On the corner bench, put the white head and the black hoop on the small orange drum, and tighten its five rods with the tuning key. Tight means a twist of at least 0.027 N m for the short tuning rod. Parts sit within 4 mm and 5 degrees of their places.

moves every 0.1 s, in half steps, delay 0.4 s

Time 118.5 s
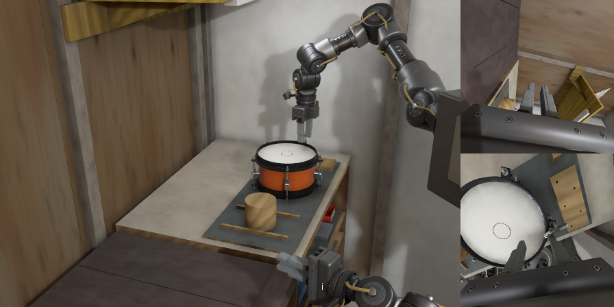C524 R561665663500600500556500583046e616567656 L525659474422502562499400501014e632672399

R543500521500494502500
R550500500500492502500
R545500476500492500500
R529498460500494500500
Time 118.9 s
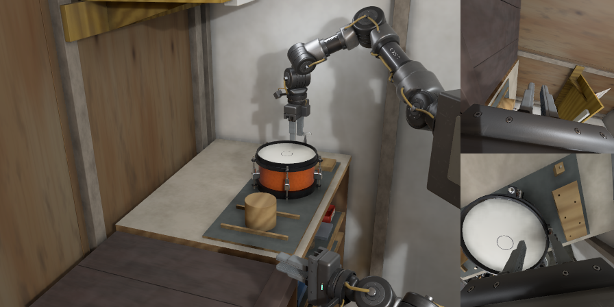C524 R556666669501600500551500586046e611569655 L525659474422502562498400501014e632672399

R502500451500494500500
R480500454500492500500
R460500473500492498500
R453500494500494498500
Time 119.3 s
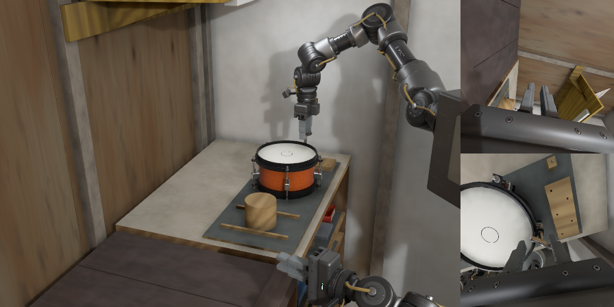C524 R564666670500600500547500588046e618566656 L525659474422502562499400501014e632672399

R458502520500494500500
R472502536500492502500
R488500530
hold
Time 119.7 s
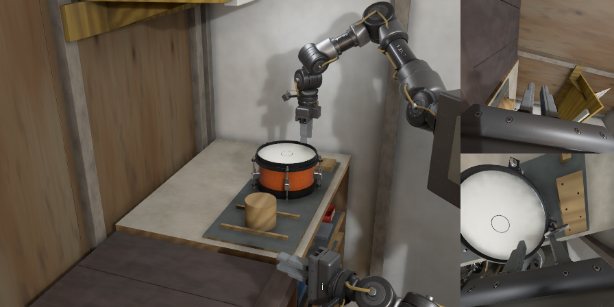C524 R562666662500600500543500591046e617566655 L525659474422502562499400501014e632672399

hold
hold
hold
hold
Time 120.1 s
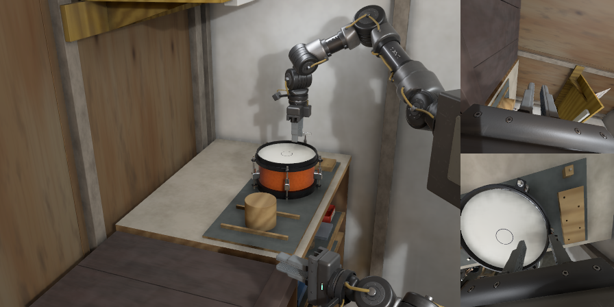C524 R556666667500600500539500592046e611568655 L525659474422502562498400501014e632672399

R512500519500498500500
R526500533500494500500
R542500527500494500500
R551500505500494500500
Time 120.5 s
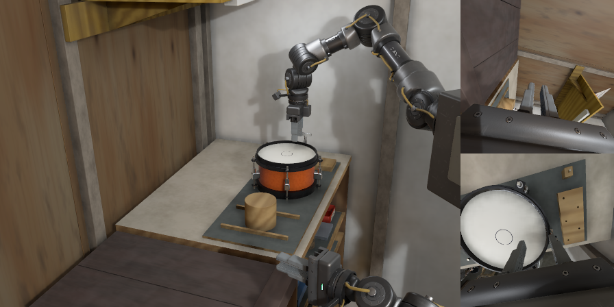C524 R555666667500600500539500592046e611568655 L525659474422502562499400501014e632672399

R546498480500492500500
R531498462500492500500
R508500453500494498500
R484500454500494498500
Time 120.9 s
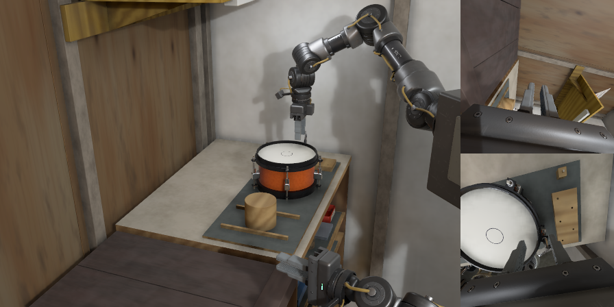C524 R560666672500600500536500593046e614567655 L525659474422502562498400501014e632672399

R464502468500492500500
R454502490500492500500
R458500518500494500500
R466500533500494500500
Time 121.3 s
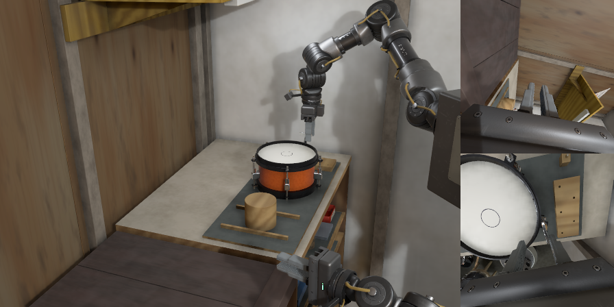C524 R567666666500600500531500595047e620564655 L525659474422502562499400501014e632672399

R466500531
R466500519
R483500526
R511498539500500500490
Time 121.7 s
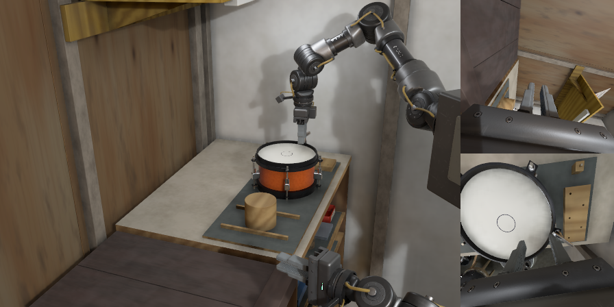C524 R559666663500600500526500596046e613566654 L525659474422502562499400501014e632672399

R547496536
R567496520500500500484
R555496505
R528496498500500500470
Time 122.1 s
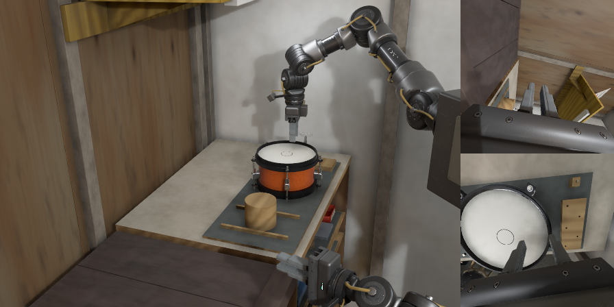C524 R553666669500600500525500597046e608568654 L525659474422502562498400501014e632672399

hold
hold
hold
R500502500500506500500
